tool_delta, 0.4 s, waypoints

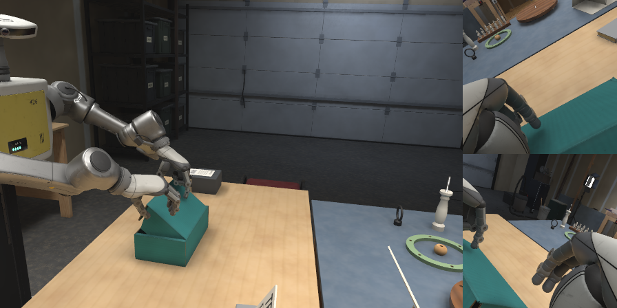R -179 414 838, 13 92 37, 91 -26 32, 47, tips 13 19 134, 25 82 136, 6 82 136, -12 82 131. L -169 444 1029, -9 99 -12, -99 -7 16, 47, tips 11 -7 134, 16 -92 136, 7 -47 80, -11 -44 71. Base. Camera 601, 1 29 96, 100 -4 0

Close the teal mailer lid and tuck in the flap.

R497496492500500500513t499494500i500507500m500507500r500507500 L500499505503500500484t501494500i499500500m499500500r500500500 B500500500
